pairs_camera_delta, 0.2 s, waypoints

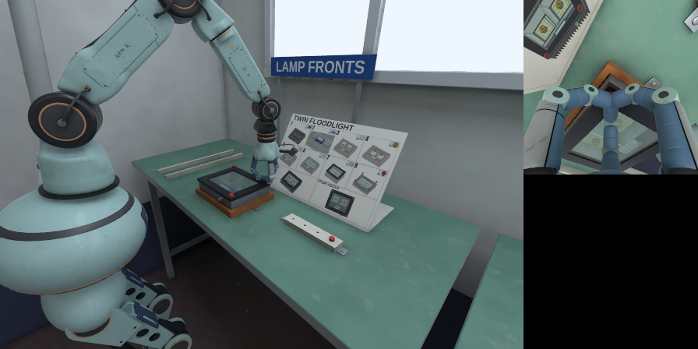R 18 24 868, 2 90 43, -67 33 -67, 0, tips 0 -5 129, 6 4 130, -6 3 129. Base. Camera 450, -1 -91 -41

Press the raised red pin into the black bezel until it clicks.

position x=+0 y=+4 z=+2 rotation rx=-0.3 ry=-0.1 rz=+0.3 grip=+30 thumb thumb_x=+0 thumb_y=+22 thumb_z=-19 index index_x=-29 index_y=-17 index_z=-33 middle middle_x=+29 middle_y=-16 middle_z=-32 | base forward=+0 left=+0 turn_left=+0.0
